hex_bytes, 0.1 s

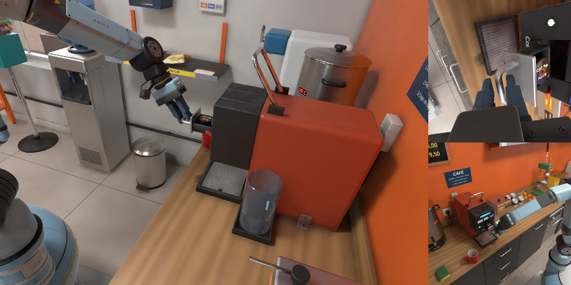R -66 418 731, 54 82 -18, 78 -57 -26, 21. Camera 1542, 4 57 82, 100 -7 0

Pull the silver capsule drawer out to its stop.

7FE80D7F6800800800ADD
